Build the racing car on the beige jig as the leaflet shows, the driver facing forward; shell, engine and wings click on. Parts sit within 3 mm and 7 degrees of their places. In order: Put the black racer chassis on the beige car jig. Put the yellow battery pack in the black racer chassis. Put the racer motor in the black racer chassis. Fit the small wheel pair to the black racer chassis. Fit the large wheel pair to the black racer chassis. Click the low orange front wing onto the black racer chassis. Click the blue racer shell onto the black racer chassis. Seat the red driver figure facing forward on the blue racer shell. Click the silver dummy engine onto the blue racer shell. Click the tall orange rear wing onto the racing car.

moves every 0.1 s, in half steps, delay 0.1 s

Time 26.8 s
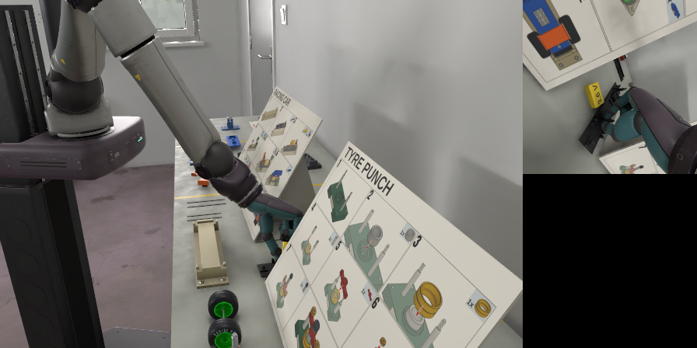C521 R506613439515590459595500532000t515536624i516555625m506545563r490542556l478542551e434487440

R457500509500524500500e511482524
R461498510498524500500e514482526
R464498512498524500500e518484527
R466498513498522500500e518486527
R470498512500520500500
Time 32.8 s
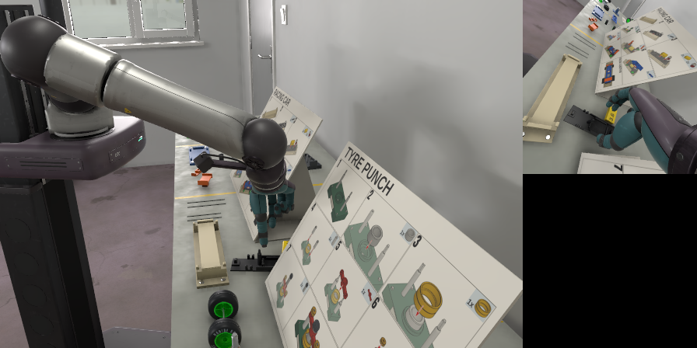C521 R498601442501600500509500600057t515511625i524583625m506583625r491540566l479539560e419513419

R498520500
R498510502
R500504502
hold
R498500502
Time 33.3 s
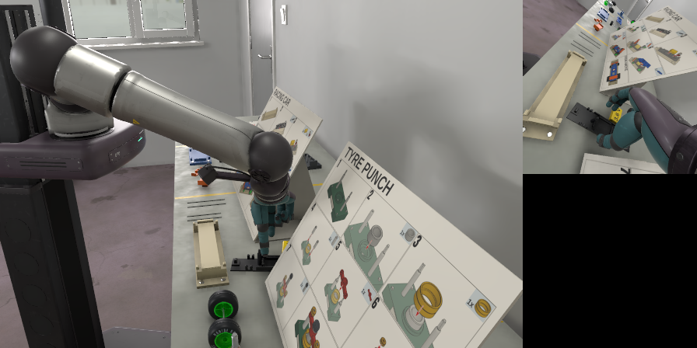C521 R498604442500600500507500600057t515511625i524583625m506583625r491540566l479539560e420515419

hold
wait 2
R498512502
R499528504
R497544507
R497552507t500505500i500495500m500495500
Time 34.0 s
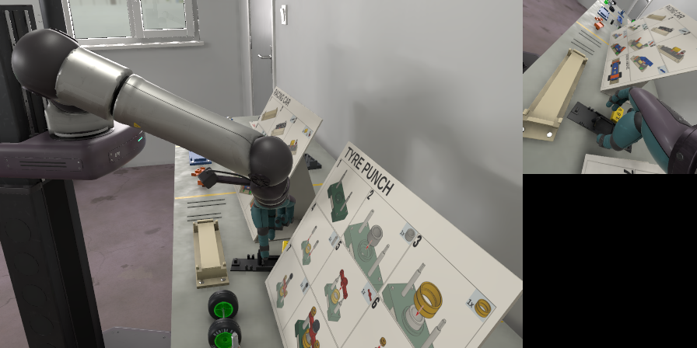C521 R498608442500600500507500600057t515511625i524583625m506583625r491540566l479539560e421517419

R497550505
R499542504i500495500m500495500
R498528502t500504500i500495500m500495500
Rt500504500i500495500m500495500
Rt500504500i500495500m500495500
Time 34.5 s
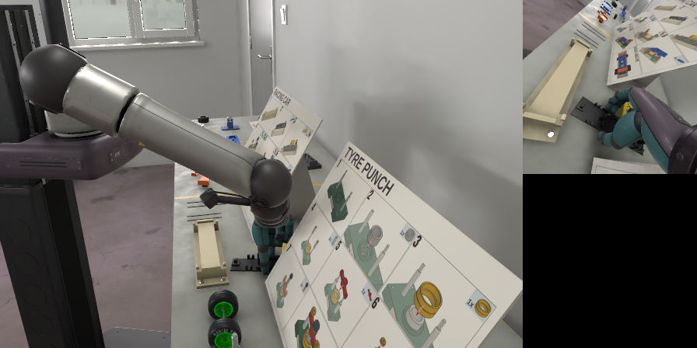C521 R498616442500600500507500600044t515516625i524575625m506576625r491540566l479539560e422522418

Rt500504500i500495500m500495500
Rt500500499i500499500m500495500
Rm500498500
Rt500508499i500497499m500497499r499501499l500500499
Rt501515498i499494499m500495498r500500497l500500497
Rt501520497i499491499m500493498l501500497
Rm500492498r500500497
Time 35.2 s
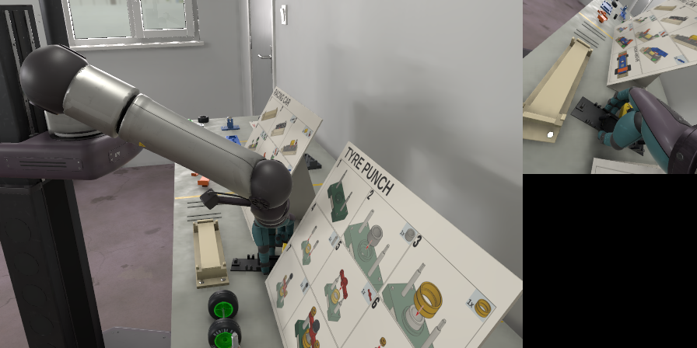C521 R498616442500600500507500600040t515517624i524572625m506572625r490540565l479539558e422522418

R500492502500502500500i499490498r500500497l501501497
R502474502500508498500m500491498
R499454506500520498500r500500497e471472496
R492440518502534498500r500500497l500500498e448456495
R477442527504546497500e432444496
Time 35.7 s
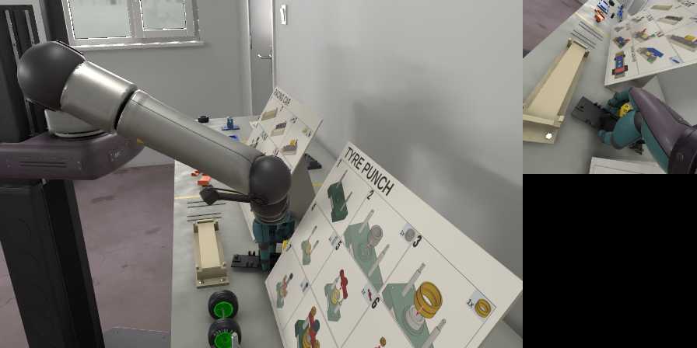C521 R498612443500600500513500599039t515518624i524572625m506572625r491540561l479540555e419518418

R463450536504550497500i499491498r500501497l500500498e422436500
R451460539504552497500e413434504
R443466541501552496500
R441470539501554496500r499501499l500501499
R443472539501554496500
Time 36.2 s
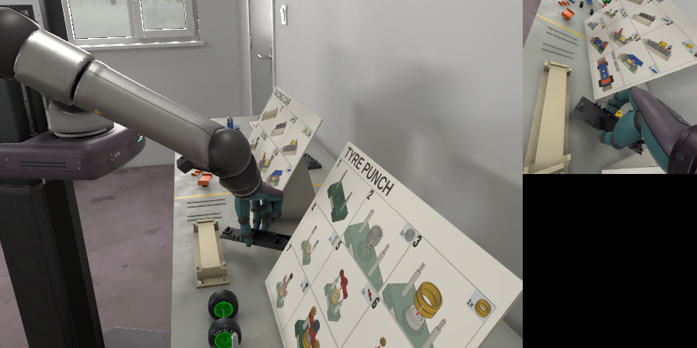C521 R490603450503600501547498588039t515518624i524572625m506572626r491541557l479540552e402504419

R444474536503554495500
R444476534504556497500t502518497r500501499l500501499
R443478530504560497500
R443480528502562498500
R444482526501564496500
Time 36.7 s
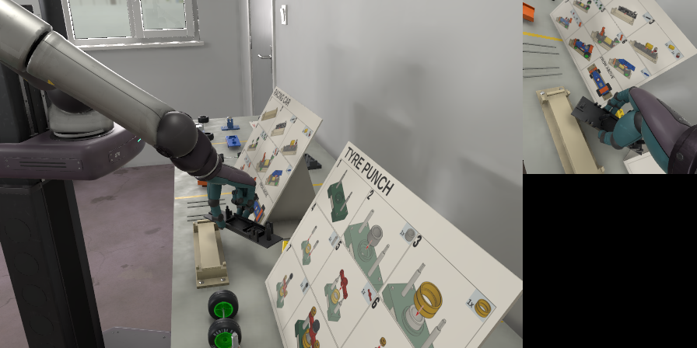C521 R479598456506600501578495563039t515518624i524572625m506572625r490542556l478542551e388490426

R446486524501564496500
R450502523502562498500
R455530520502554498500
R464552516500542498500
R477558509
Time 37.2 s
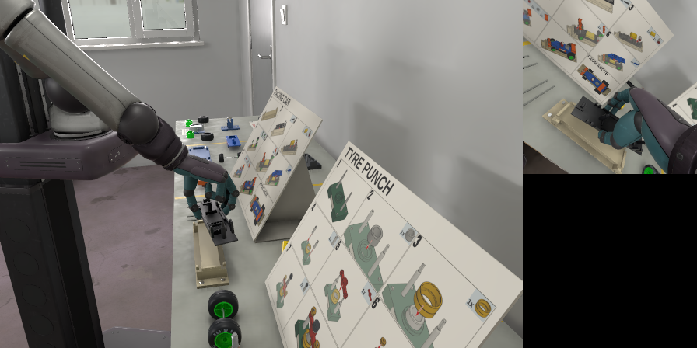C521 R469598461508600499597493525039t516518624i524572625m506572625r490542556l478542551e386482433

R489546504498512500500
R496528503
hold
hold
hold
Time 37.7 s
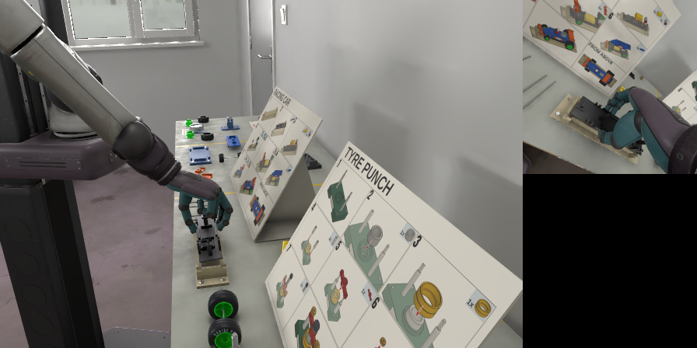C521 R467606462508600498598493517039t516518624i524572625m506572625r490542556l478542551e390486429

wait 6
R500500500
R500504500495500497500
R500508500493500495500
R500512502
R500510502
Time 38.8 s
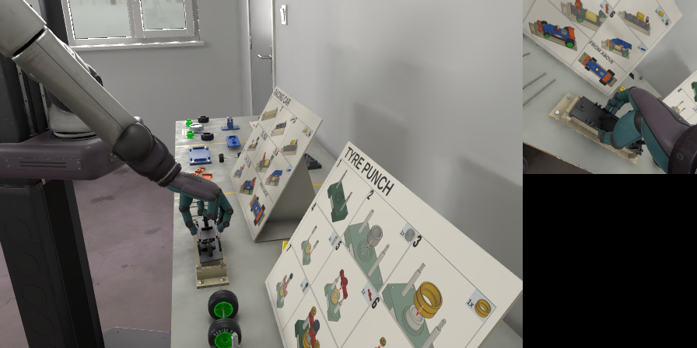C521 R467607461510599495598491517039t516518624i524572625m506572625r490542556l478542551e391487428

R499506506
R499504504
R497504505504500501500
R496504501
R496502499504500501500
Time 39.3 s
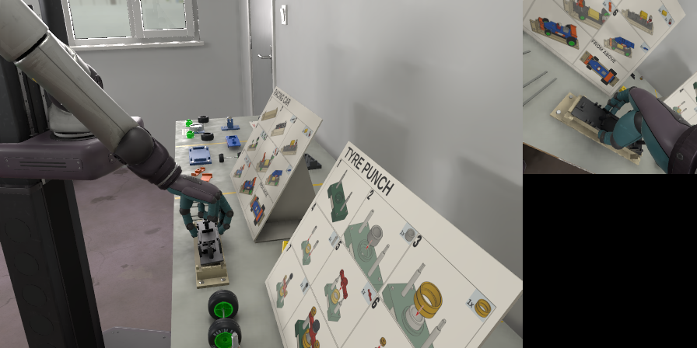C521 R467608462509600496598491517039t516518624i524572625m506572625r490542556l478542551e391489427

R495502497503500504500
R498504498501500506500
R500506500500500510500
R504508501499500513500
R504506501496500511500
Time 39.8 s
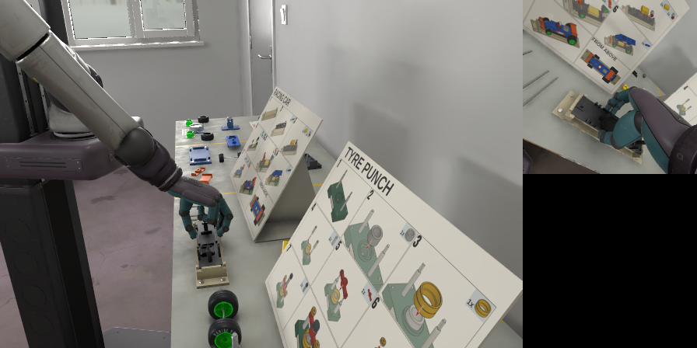C521 R467610461505600497598496517039t516518624i524572625m506572626r490542556l478542551e395487428

R504504501
hold
R500502500500500502500
hold
hold
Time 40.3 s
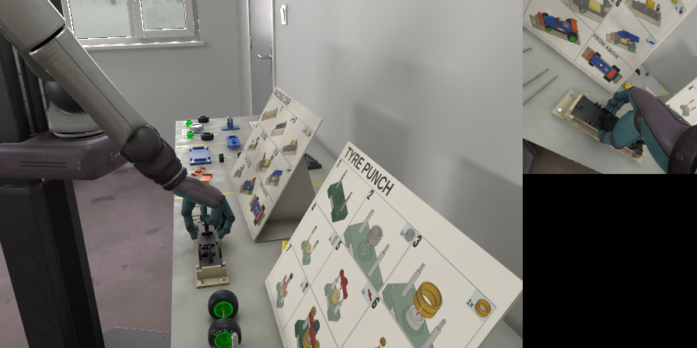C521 R467610461501600496598500517039t516518624i524572625m506572625r490542556l478542551e399484431

hold
R498500500t501515498i500493499m499493498r500501500
R498498500t500506499i500497499m500497499
Rt500499500i500501500m500501500r500499500
Rt500497500i500503500m500503500r500499500
Rt500495500i500505500m500505500
R500498500t500494500i500509500m500509500r500498502l500499501
Rt500497500i499506500m500507500r500499506l500498505
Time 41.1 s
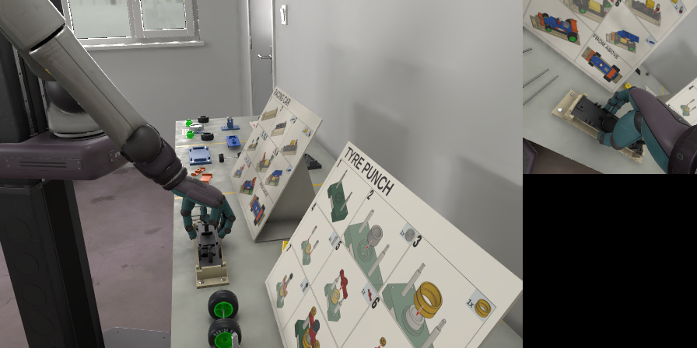C521 R467610461501600497598500517047t516514625i524576625m506576626r490542556l478542551e399484431

Rm500504500l500499504
Rt500501500r500500504l500499503
Rm500499500r500500502l501498503
R500490500500504500500r500500502l501499503
R502472498502508502500r500500502
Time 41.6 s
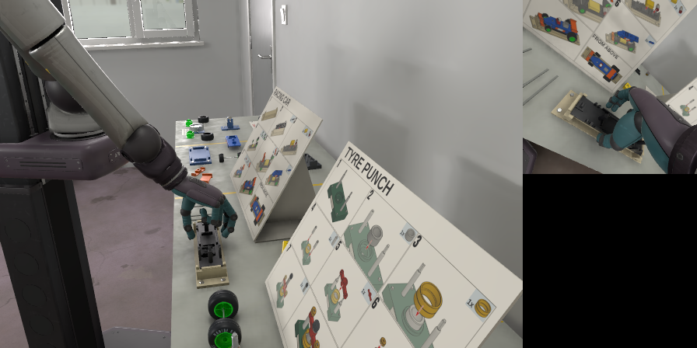C521 R467610461501600497598500517054t515512625i523581625m506581626r490540563l479539557e399484431

R521456492504514501500t500505500i500495500m500495500r500500503l500501502
R550444483504518501500m500494500l500500502
R583444476504518501500i500495500
R608448471504518499500i500499500m500499500
R621456472502518500500t500507499i500497500m500496499r500500499l500500499
